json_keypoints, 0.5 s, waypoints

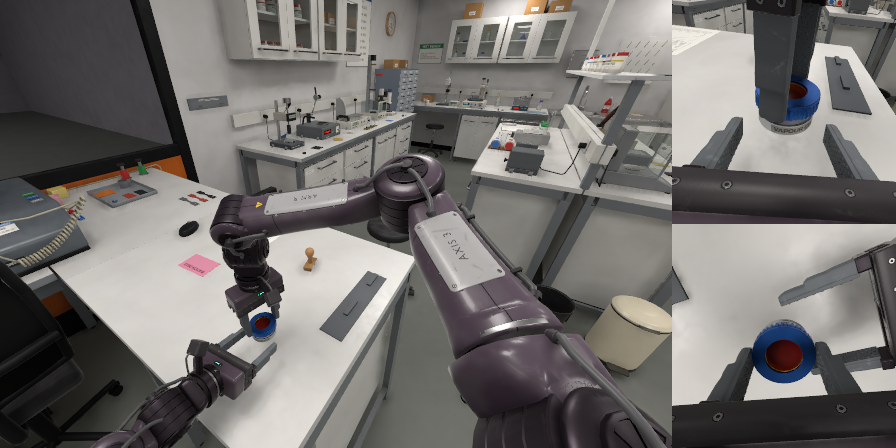R 556 -193 98, 0 0 -100, -9 100 0, 61. L 545 -167 61, 40 -88 -27, -91 -41 0, 80. Base. Camera 127 -60 605, 66 -55 -51, -64 -77 0
{"right": {"points": [555.8, -193.7, 217.9, 559.9, -233.6, 97.8, 552.3, -153.4, 98.0]}, "left": {"points": [497.0, -61.9, 94.0, 499.2, -187.5, 60.9, 590.0, -146.5, 61.1]}, "base": [0.0, 0.0, 0.000]}

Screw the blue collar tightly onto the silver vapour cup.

{"right": {"points": [555.3, -191.7, 186.3, 568.8, -224.7, 66.4, 543.2, -159.0, 66.2]}, "left": {"points": [458.2, 26.2, 109.2, 460.2, -99.5, 76.3, 551.1, -58.5, 76.5]}, "base": [0.0, 0.1, 0.000]}
